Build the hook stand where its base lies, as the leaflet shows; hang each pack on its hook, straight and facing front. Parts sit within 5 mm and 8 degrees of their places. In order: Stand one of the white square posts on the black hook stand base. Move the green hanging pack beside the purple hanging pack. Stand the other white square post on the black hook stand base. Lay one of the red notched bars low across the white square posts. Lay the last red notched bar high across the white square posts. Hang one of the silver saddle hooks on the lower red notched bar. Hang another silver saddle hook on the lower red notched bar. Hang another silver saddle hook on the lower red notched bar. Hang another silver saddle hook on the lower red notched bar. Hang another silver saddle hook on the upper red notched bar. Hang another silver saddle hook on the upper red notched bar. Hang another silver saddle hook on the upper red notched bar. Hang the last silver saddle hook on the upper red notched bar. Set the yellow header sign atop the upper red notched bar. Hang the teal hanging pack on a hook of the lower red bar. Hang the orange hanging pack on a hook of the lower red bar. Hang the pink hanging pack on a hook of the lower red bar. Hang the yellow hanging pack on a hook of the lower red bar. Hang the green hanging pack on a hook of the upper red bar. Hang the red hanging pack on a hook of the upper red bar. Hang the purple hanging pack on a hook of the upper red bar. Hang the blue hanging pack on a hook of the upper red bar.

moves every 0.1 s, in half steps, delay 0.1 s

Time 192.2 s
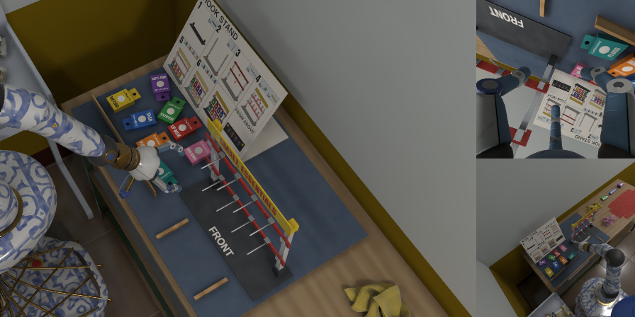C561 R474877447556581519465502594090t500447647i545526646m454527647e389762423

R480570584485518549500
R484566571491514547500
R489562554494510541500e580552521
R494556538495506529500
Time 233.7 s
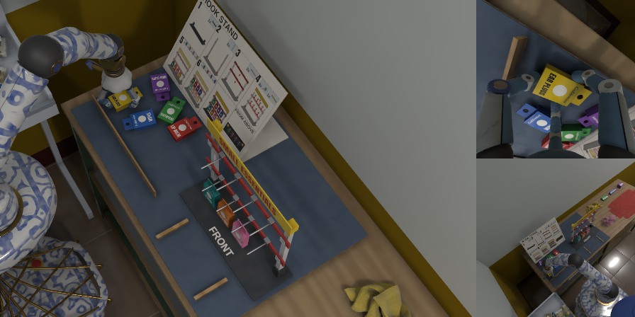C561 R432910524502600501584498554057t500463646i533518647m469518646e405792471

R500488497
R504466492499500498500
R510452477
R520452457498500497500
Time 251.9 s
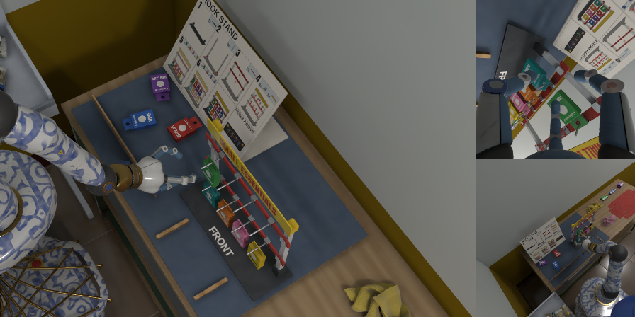C561 R481872444569562538549422539067t500458646i536521647m464520647e395764415

R481554606471504538500
R485552611474504538500
R490550614477504538500
R497546614478504540500
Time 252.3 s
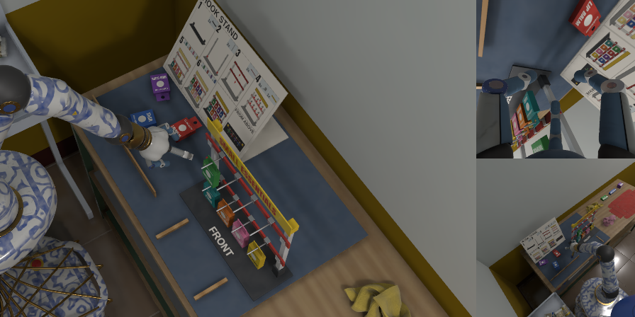C561 R477884467550584521568447551067t500458646i536521647m464520647e398767431

R503544612482504542500
R506544605485502542500
R506540589485502539500
R507536573487502535500
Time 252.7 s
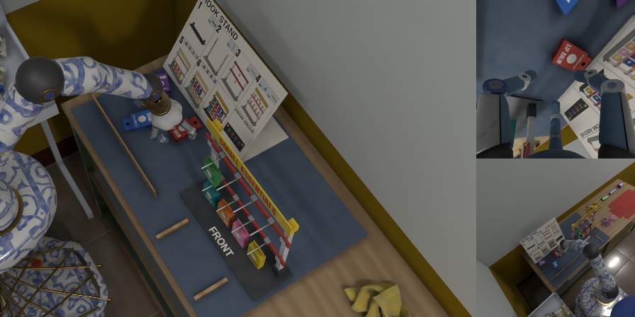C561 R477894489522597508581477554067t500458646i536521647m464520647e411779446

R506530553489500529500
R507524535490500523500
R505514516494500515500
hold
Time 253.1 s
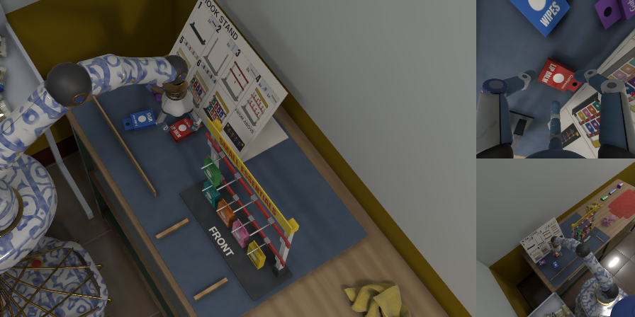C561 R478900499502600500584499554067t500458646i536521647m464520647e421795455

hold
hold
hold
R502516499502500499500
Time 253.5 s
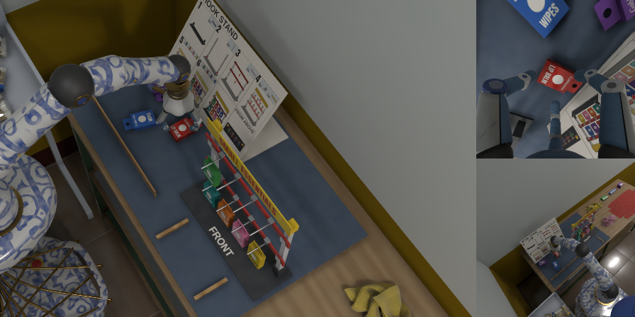C561 R478900499501600500584500554067t500458646i536521647m464520647e423797455

R502530496503498498500
R502534496
R500530497
R499528498
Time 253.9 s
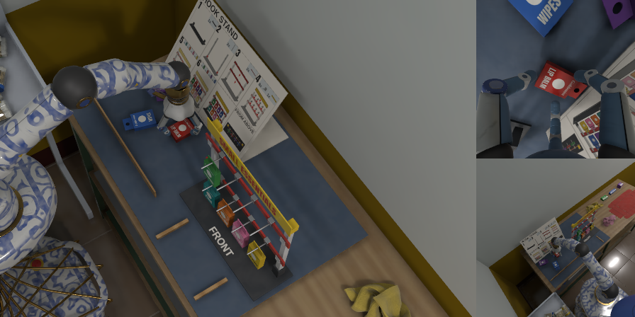C561 R478906499502600501583498555067t500458646i536521647m464520647e424799456

R500524500
R500514500
hold
hold
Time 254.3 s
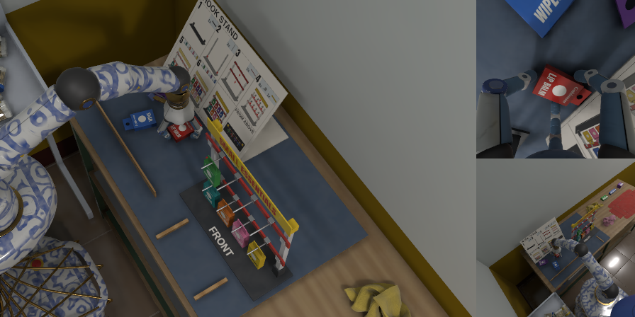C561 R478910499502600501583498555067t500458646i536521647m464520647e425801456

Rt500502500i498498500m503499500
Rt500505500i496497500m505498500
hold
Rt500505500i496498500m505497500
Rt500505500i500501500m500499500
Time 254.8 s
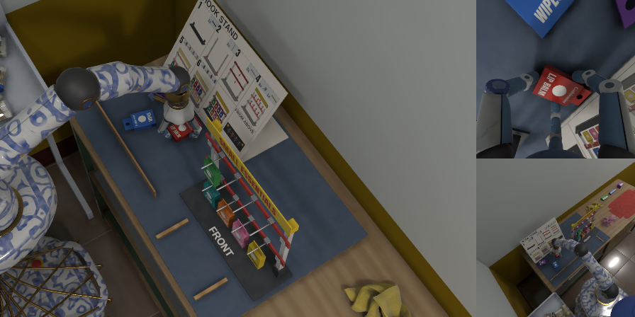C561 R478910499502600501583498555060t500462646i534519647m467519647e425801456

Rt500502500i497498499m503498499
Rt500503499i493496498m507496498
hold
Rt500504499i492496498m508497498
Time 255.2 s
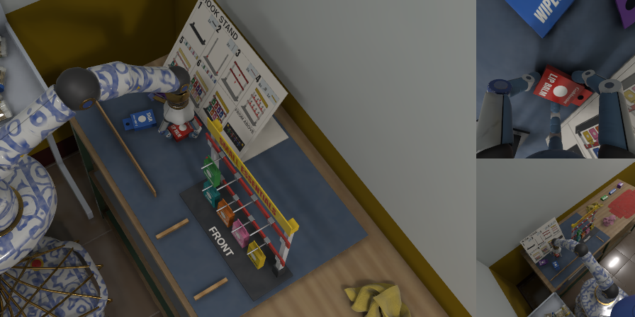C561 R478910499502600501583498555057t500464646i533518646m468518646e425801456

Ri493497499
Rm507498499
R502496499
R500476497500500497500i492497499
R498456494502500493500
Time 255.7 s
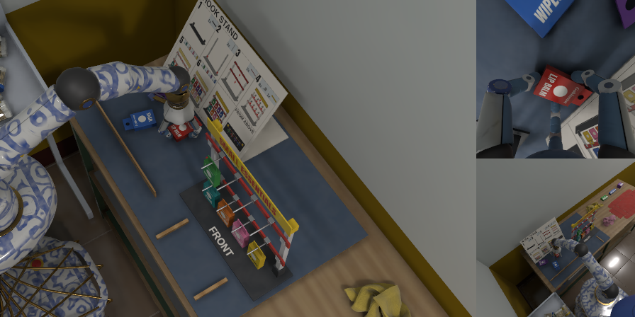C561 R478910499502600501583498555056t500465646i533518646m469518647e425801456

R495446484506498488500
R495446468510496480500
R494448447512494470500
R490450429512494463500i493498498m508498498
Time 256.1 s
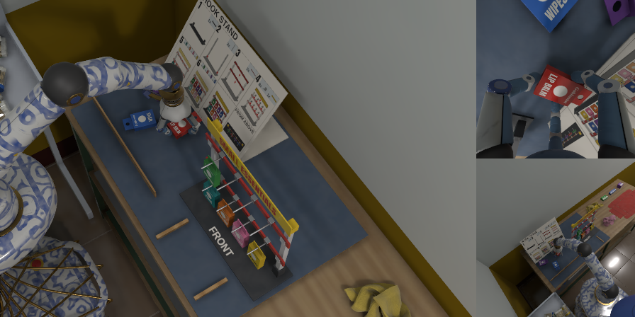C561 R478900495511599505582488556056t500465646i532518647m469518647e419790452

R490452409512492457500
R493452394514488453500
R496450384517488454500
R499452382518488458500
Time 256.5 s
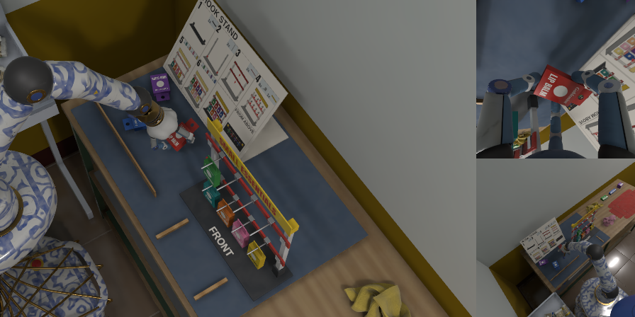C561 R477889477540590517569458559056t500465646i533518647m469518647e404773441

R504454378519490460500e471470421
R509456379522490463500e484482424
R516456381525492468500
R522454382528494471500
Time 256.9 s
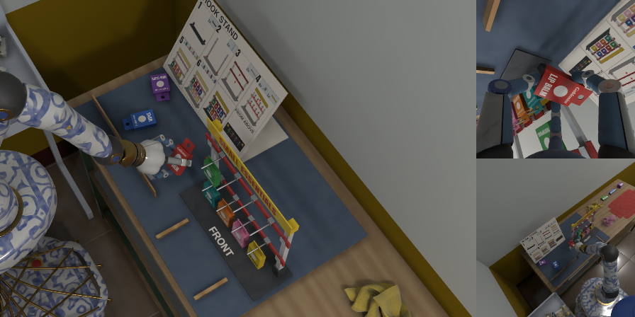C561 R478879452563571532548432555056t500465646i533518647m469518647e397765424

R528456387530498477500
R535458392532500480500
R545460402535504483500
R551464409535506486500
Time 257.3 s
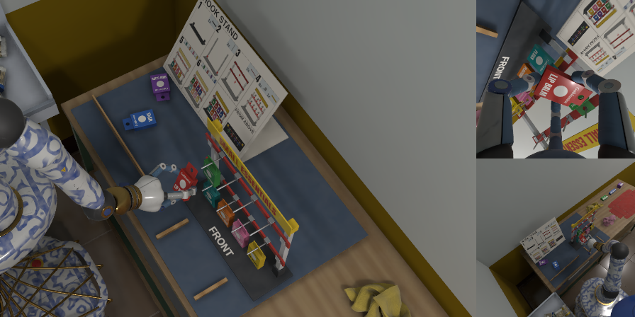C561 R484869428573550547533414540056t500465646i533518647m469518647e400767410

R551472435530506489500
R546480459524506492500
R530488479514504495500
R514496492505504496500
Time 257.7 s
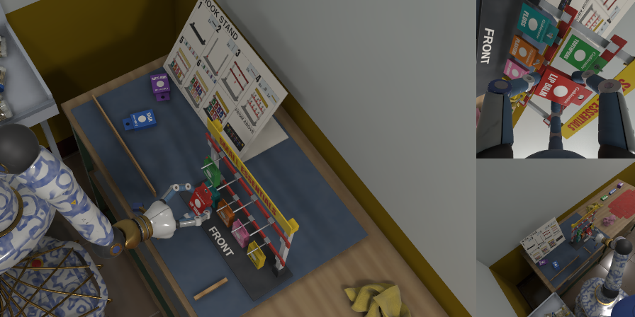C561 R494862414578533553527406519056t500465646i533518647m469518647e407773400

R504498499502502499500
hold
Rt500502500m507499499
hold
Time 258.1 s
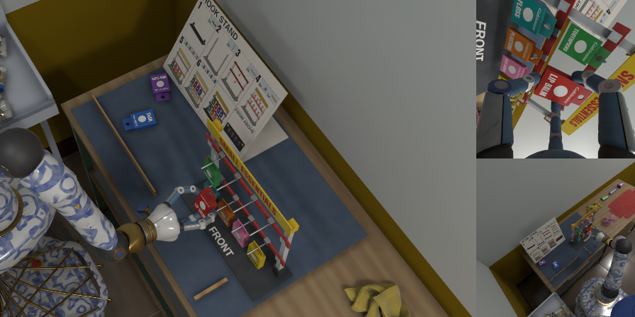C561 R496862413579531553526405516056t500465646i533518647m469518647e408774400

hold
R508502507500502497500i492498498m508498498
R515504513
R519504518
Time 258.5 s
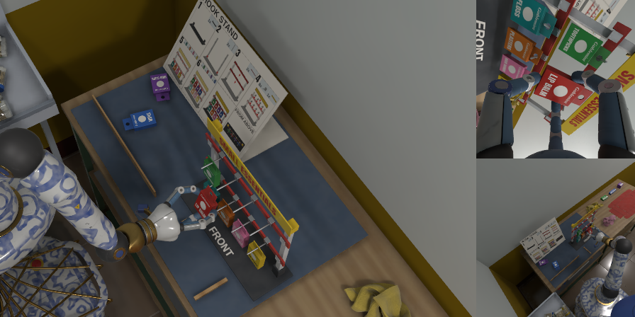C561 R496862413580530552526405516057t500465647i533518646m469518647e408774400

R521502517m507498498
R526502518
R530504519
R528504519
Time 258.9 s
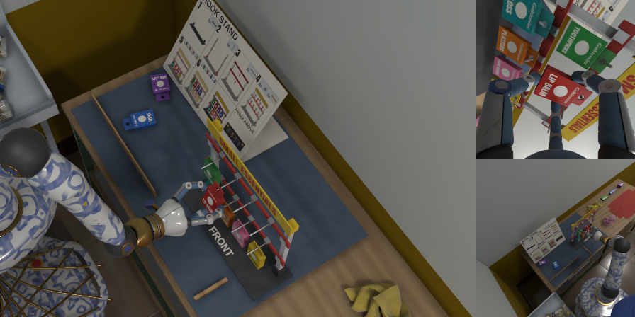C561 R501862417580530552525404515056t500465647i533518646m469518647e411775401

R521504514
R510502510
R504500505
hold
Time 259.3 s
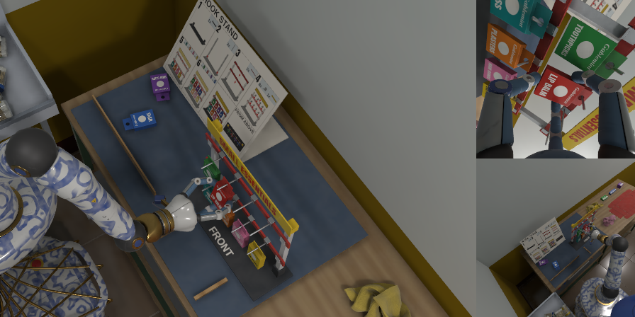C561 R506863420580530552525404515056t500465647i532518646m469518646e413777402

Ri492499499
hold
hold
R500502500t500501499i496499499m504499499
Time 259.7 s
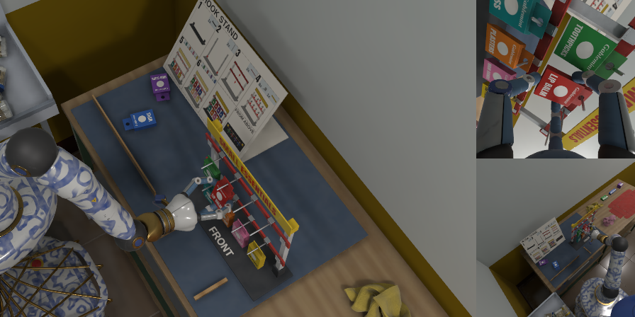C561 R506863420580530552525404515057t500465647i532519647m469518646e413777402

R500504500t500499500i500499500m501500500
R500504500i501500500m499500500
R499504498t500498500i501500500m499501500
Rt500497500i502501500m498501500
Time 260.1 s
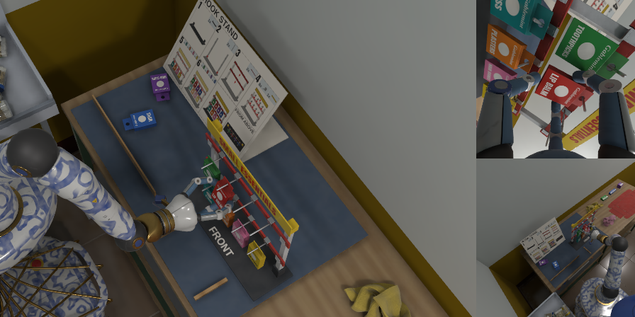C561 R506864420580530552525404515059t500464646i534519647m468519647e414777402

Rt500496500i502501500m498501500
R500500500i502501500m498501500
Rt500497500m498501500
Ri500500499
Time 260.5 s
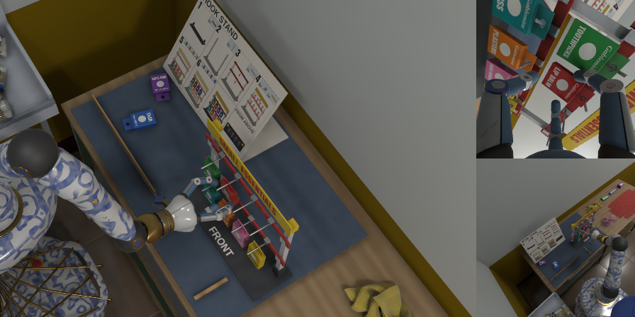C561 R506864420580530552525404515064t500461646i536520647m466520647e414778402

Ri499500500
hold
hold
R485494491
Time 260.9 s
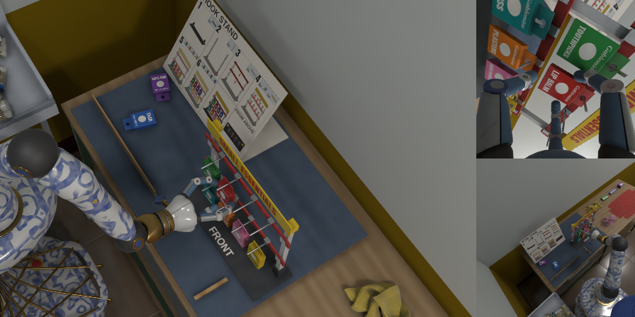C561 R506864420580530552525404515066t500459646i535520647m465521647e414778402

R471488482t500499500i501501500m499500500
R461486482498502504500
R458492495495502509500
R456500522488504517500i501500500
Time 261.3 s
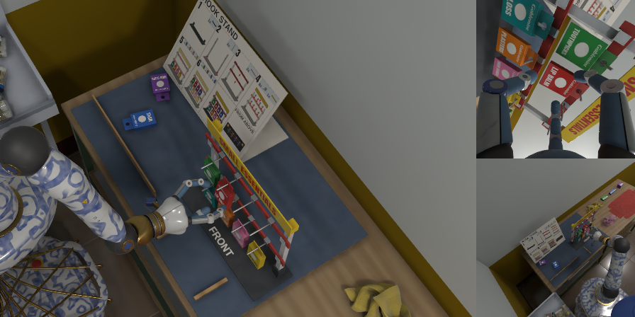C561 R499862417580532551527405516067t500458646i536521647m464521647e410775402

R454506551482508526500
R450514582477512533500
R447520605474512535500
R449524613475512537500
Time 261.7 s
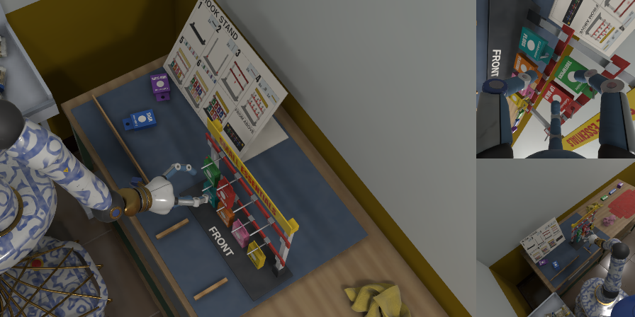C561 R489865429575553540546415526067t500458646i536521647m464521647e399766411

R453524615479512534500
R455526618481510535500
R456526623481508535500
R459528623481504535500
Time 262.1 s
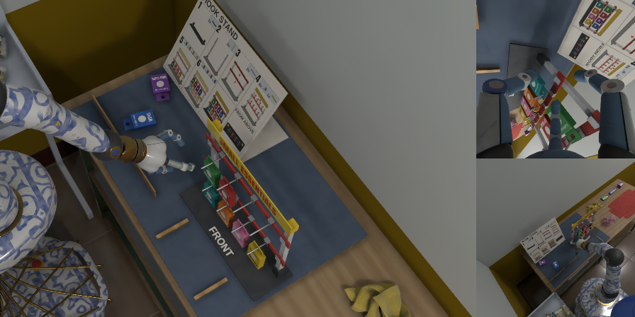C561 R479871454561575525568434532067t500458646i536521647m464521647e390762423

R463528625483502534500
R467528624482498532500
R469528626482494532500
R472530623483490531500
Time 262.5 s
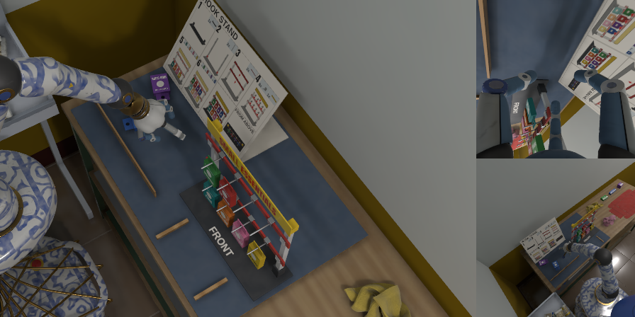C561 R471877480542590514581456539067t500458646i536521647m464521647e393766436

R473530622483486531500
R476532622483482531500
R477534624483478531500
R483536618485478527500
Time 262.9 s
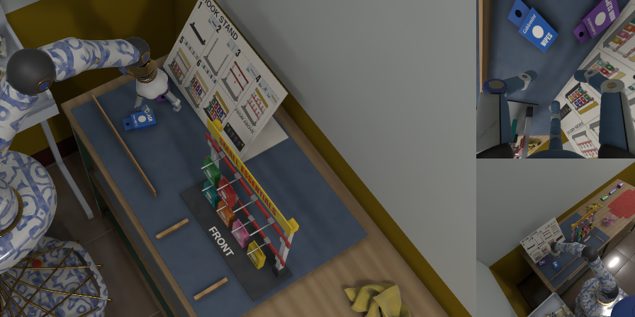C561 R465884506519598505583481552067t500458646i536521647m464521647e406777450

R484538614489480521500
R487540607494482515500
R489544600497484510500
R491546580499488506500
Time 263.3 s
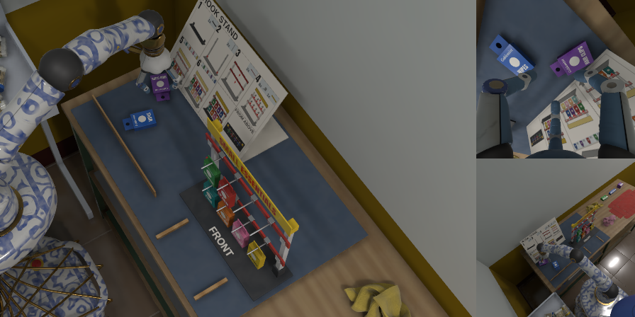C561 R461892530503600498576499564067t500458646i536521647m464521647e415798467

R495546559501494504500
R499530534
R501510512502498499500
hold
